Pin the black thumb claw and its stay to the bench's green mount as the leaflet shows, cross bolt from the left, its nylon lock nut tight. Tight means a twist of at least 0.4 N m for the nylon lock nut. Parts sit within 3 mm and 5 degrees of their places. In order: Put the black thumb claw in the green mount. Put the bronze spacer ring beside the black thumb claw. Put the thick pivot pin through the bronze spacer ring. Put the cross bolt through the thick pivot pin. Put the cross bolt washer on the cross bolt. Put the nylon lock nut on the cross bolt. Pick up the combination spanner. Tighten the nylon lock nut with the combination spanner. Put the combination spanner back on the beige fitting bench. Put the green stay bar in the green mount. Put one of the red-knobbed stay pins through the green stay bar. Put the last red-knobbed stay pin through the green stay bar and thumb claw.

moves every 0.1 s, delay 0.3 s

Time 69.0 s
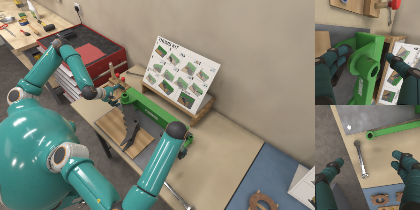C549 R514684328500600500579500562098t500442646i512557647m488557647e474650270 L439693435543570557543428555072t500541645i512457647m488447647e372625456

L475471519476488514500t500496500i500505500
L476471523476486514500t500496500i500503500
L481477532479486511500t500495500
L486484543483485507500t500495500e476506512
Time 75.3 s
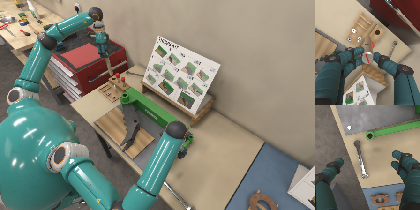C549 R514684328500600500579500562098t500442646i512557647m488557647e473649270 L420652479500600500526500597014t500518644i512486646m488488646e354621463

L527488449500528500500
L526490454500525500500
L525493459500522500500
L523496465500518499500
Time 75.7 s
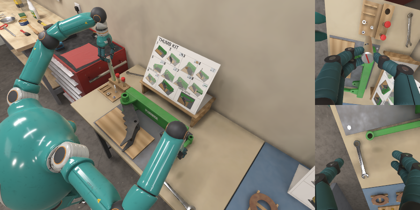C549 R514684328500600500579500562098t500442646i512557647m488557647e474649270 L432646457499600500564501577014t500518644i512486646m488488646e365616454

L520499471500514499500
L516501478500510500500
L513502483500507500500
L510503487
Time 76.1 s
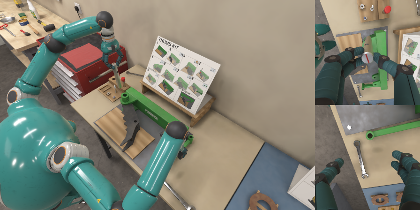C549 R514684328500600500579500562098t500442646i512557647m488557647e474650270 L443644440499600500585501553014t500518644i512486646m488488646e375615444

L507503491
L504502495500501500500
L502501497
hold
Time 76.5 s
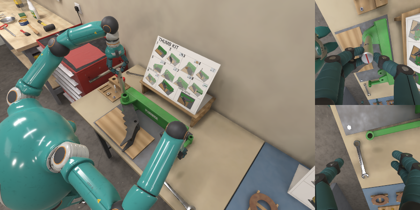C549 R514684328500600500579500562098t500442646i512557647m488557647e474650270 L448646433499600500589501546014t500518644i512486646m488488646e380617440

L500498499
hold
hold
L499499500
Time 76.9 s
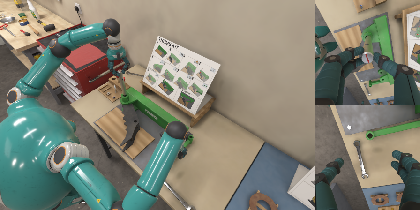C549 R514684328500600500579500562098t500442646i512557647m488557647e473650270 L449647432499600500589501545014t500518644i512486646m488488646e381617439

L499501500
L499502500
L498503499
L499502499
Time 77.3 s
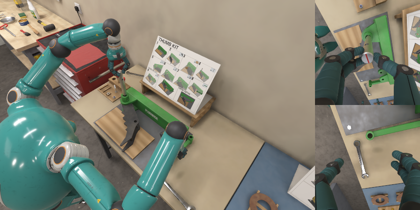C549 R514684328500600500579500562098t500442646i512557647m488557647e473650270 L449647432499600500589501545014t500518644i512486646m488488646e381617440

L499502500
L500502500
L500502500
L500501499
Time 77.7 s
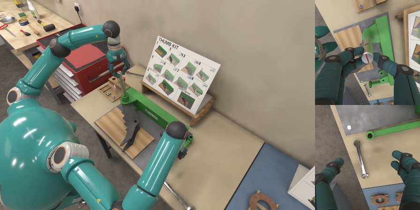C549 R514684328500600500579500562098t500442646i512557647m488557647e473650270 L449649432499600500589501545014t500518644i512486646m488488646e380618441

L499500500t500476489i500522489m500517492
L499499500
hold
hold
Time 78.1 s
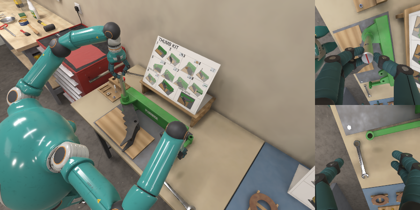C549 R514684328500600500579500562098t500442646i512557647m488557647e473650270 L449651431499600500589501545014t500518644i512486646m488488646e380618442

L500499500500499500500
L501500499500499501500
L502504499
L503508499500500502500
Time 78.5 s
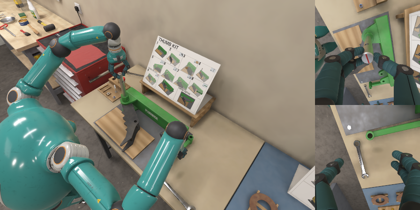C549 R514684328500600500579500562098t500442646i512557647m488557647e473650270 L449651432499600500589501545014t500518645i512486646m488488646e380618442

L502514500501502502500
L500518500501503501500
L499518500500502500500
L500516500
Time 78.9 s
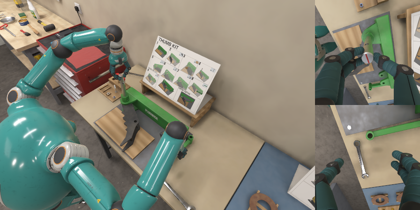C549 R514684328500600500579500562098t500442646i512557647m488557647e473650270 L450656431496600500589503545014t500518645i512486646m488488646e382620442

L500511500500496499500
L500506500500493500500
L500504500500493500500
L500504499500495500500
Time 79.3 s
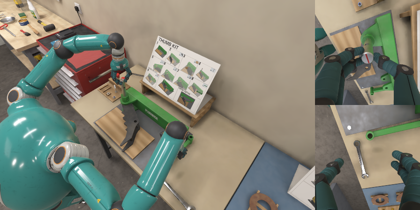C549 R514684328500600500579500562098t500442646i512557647m488557647e473650270 L450663431497600501589503545014t500518645i512486646m488488646e381623446

L500503500500500500500
L500503500500504500500
L500502500500505500500
L499498499500505500500
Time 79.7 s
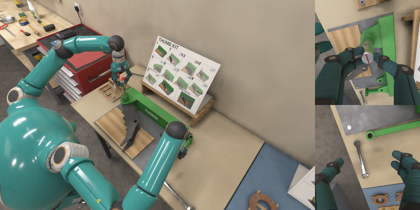C549 R514684328500600500579500562098t500442646i512557647m488557647e473649270 L450665431497600500586503551014t500518645i512486646m488489646e381623446

hold
L500498500
hold
hold
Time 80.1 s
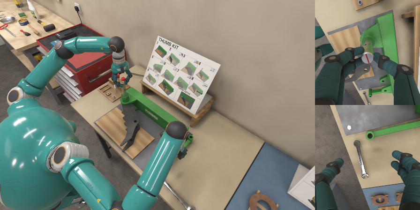C549 R514684328500600500579500562098t500442646i512557647m488557647e473650270 L450666431497600500589503545014t500518645i512486646m488489646e381624447

L499503499
L499509499500501500500e498501503
L500517500500503500500e498504505
L500522500500504500500e500508507
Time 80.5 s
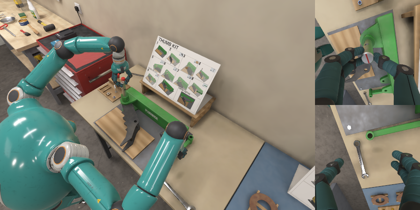C549 R514684328500600500579500562098t500442646i512557647m488557647e473650270 L450667431497600500589503545014t500518645i512486646m488489646e380624447

L500524500500503500500e499511509
L500521500e499508507
L500516500500498500500e499505504
L500509500500494500500
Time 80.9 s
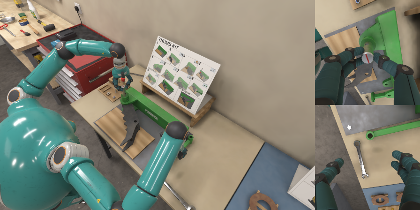C549 R514684328500600500579500562098t500442646i512557647m488557647e473650270 L450677431497600501591503541014t500518645i512486646m488489646e380628450

L500505500500493500500
L500504499500494500500
L499504500
L499504500500501500500
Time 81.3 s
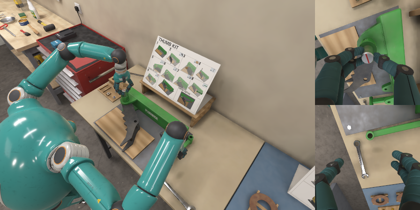C549 R514684328500600500579500562098t500442646i512557647m488557647e474650270 L450682431497600500588503547014t500518645i512486646m488488646e380629452

L500502500
L500501499500502500500
hold
hold
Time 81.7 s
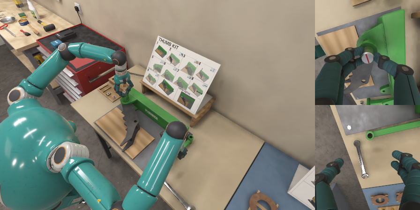C549 R514684328500600500579500562098t500442646i512557647m488557647e474650270 L450685431497600500588503548014t500518645i512486646m488489646e380630452

hold
L500501500t500488495i500512495m500509496
Lt500501500i500501500m500501500
Lt500501500i500499500m500499500
Lt500502500i500497500m500497500
Lt500503500i500496500m500496500
Lt500508500i500490500m500488500
Lm500488500
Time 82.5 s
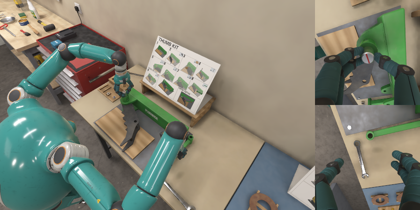C549 R514684328500600500579500562098t500442646i512557647m488557647e474650270 L450685431497600500588503547018t500521645i512484647m488487646e380630452

L499500500t500503500
hold
L500500500m500499501
hold
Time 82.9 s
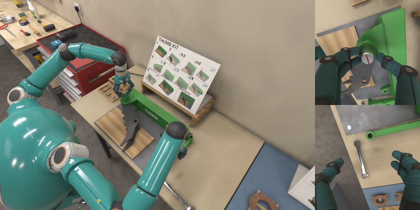C549 R514684328500600500579500562098t500442646i512557647m488557647e474650270 L450685431497600500588503547035t500528645i512475647m488476646e380630452

hold
L500496500t500496501i500505500m500505500
L500491500500501500500m500506500
L499486500500502500500t500496500i500505500
L497484501500505500500i500501500m500502500
L492485503500513500500t500494498i500504499m500505499
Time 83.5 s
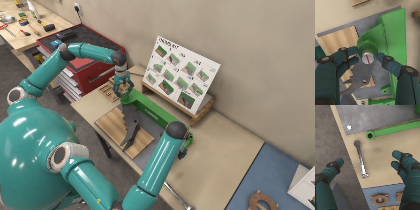C549 R514684328500600500579500562098t500442646i512557647m488557647e474650270 L449684431497600500588503547032t500525645i512476647m488476647e380630452

L487489504500521499500t500498499i500502499m500502499
L484493506499528499500t500494498i500505498m500506498
L482495506499532500500t500501501i500500501m500499500
L481496506499533500500t500499500i500501500m500501500
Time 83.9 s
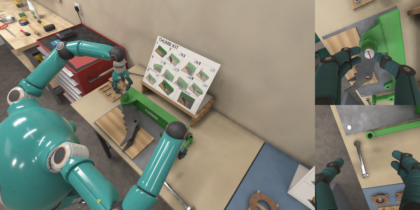C549 R514684328500600500579500562098t500442646i512557647m488557647e474650270 L447678432497600501594503533023t500520645i512480646m488481646e377628454

L480496507499533499500t500495499i500504499m500504499
L480497509499533498500t500501501i500499501m500498501
L480499511500532496500i500498501e475502517
L480502515501531491500e466506522
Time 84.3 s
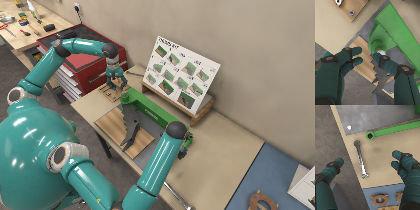C549 R514684328500600500579500562098t500442646i512557647m488557647e474650270 L439675434499600500599501486020t500519644i512482646m488483646e369629460

L480505520501530487500e456513527
L479508524502529484500
L479509526504528482500
L479509526506528482500
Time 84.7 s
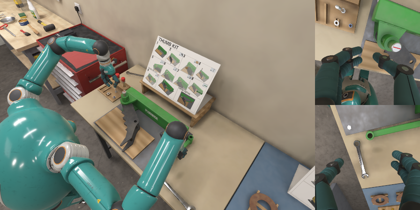C549 R514684328500600500579500562098t500442646i512557647m488557647e474650270 L430676440509600500581492441022t500520645i512481646m488481647e355632470

L479509526507528482500
L480509526509527482500
L480510526511525482500
L480511525512523481500
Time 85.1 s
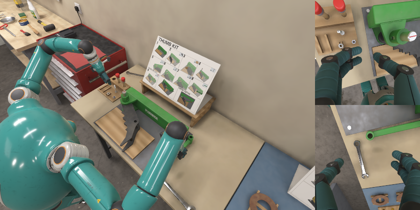C549 R514684328500600500579500562098t500442646i512557647m488557647e474650270 L422679451535594497544481412022t500520645i512481646m488481647e329642479

L482512524513521480500
L488517520511515479500
L494523516508507478500
L499526512504500478500
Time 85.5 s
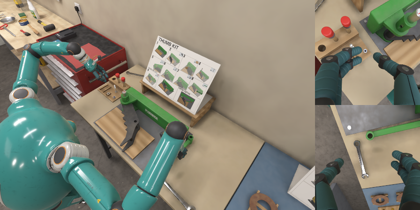C549 R514684328500600500579500562098t500442646i512557647m488557647e474650270 L413684462559581495505490401022t500520645i512481646m488481647e303649476

L503527509501496478500
L504523507500496481500
L503517503499497485500
L502513502499498489500
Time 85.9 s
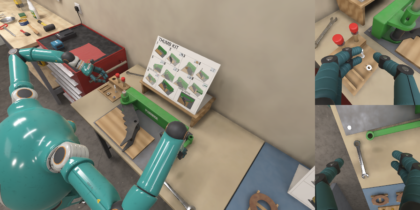C549 R514684328500600500579500562098t500442646i512557647m488557647e474650270 L412693469581558497496501400022t500520645i512481646m488481647e289652471

L503513501500499490500
L503513502500498490500
L502513503499498490500
L502514505499498489500
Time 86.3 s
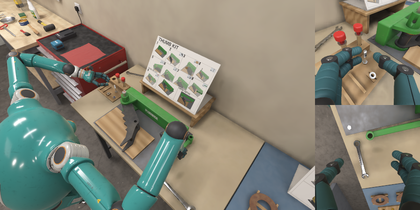C549 R514684328500600500579500562098t500442646i512557647m488557647e474650270 L413700470592540500500501400022t500520645i512481646m488481647e287659471

L501511505500497491500
L500506503
L500502501
hold
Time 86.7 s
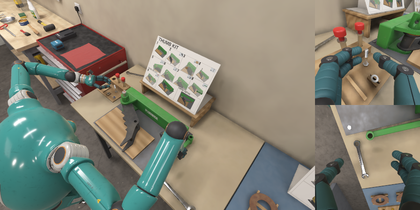C549 R514684328500600500579500562098t500442646i512557647m488557647e474650270 L414706471597525502502499400022t500520645i512481646m488481647e284679470

hold
L502504500
L504509499
L506514499500501499500e505522499
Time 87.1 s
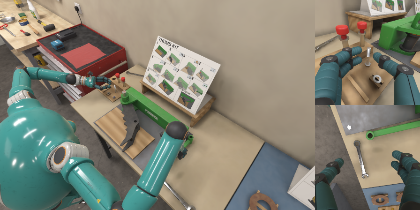C549 R514684328500600500579500562098t500442646i512557647m488557647e474650270 L414706472597523504504500400022t500520645i512481646m488481647e284680470

L508517499
L510516499
L511513499e509519500
L510510500e509518499
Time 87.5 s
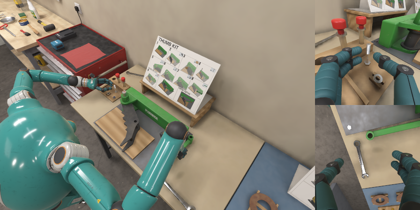C549 R514684328500600500579500562098t500442646i512557647m488557647e474650270 L417712471597523503503500400022t500520645i512481646m488481647e286688470

L509506501
L507504500
L505503500
hold
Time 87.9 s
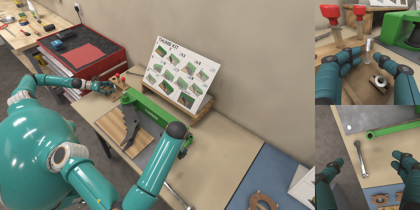C549 R514684328500600500579500562098t500442646i512557647m488557647e473650270 L421717471597522503503500400022t500520645i512481646m488481647e290695470

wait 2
Lt500495500i500505500m500505500
hold
Lt500495500i500505500m500505500
Lt500495500i500505500m500505500
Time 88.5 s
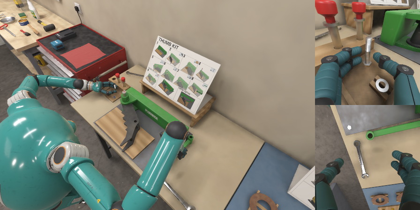C549 R514684328500600500579500562098t500442646i512557647m488557647e474650270 L423717471597522503503500400022t500520645i512481647m488481647e291696470

Lt500495500i500505500m500505500
Lt500495500i500505500m500505500
Lt500499500i500505500m500501500
Lt500496498i500502499m500503498
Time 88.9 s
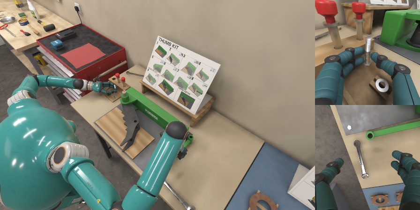C549 R514684328500600500579500562098t500442646i512557647m488557647e474650270 L423717471597522503503500400009t500513646i512487647m488487647e291696470

Lt500491496i500505497m500507497
Lt500486494i500509496m500510496
Lt500487494i500509496m500510496
Lt500487494i500510496m500511496
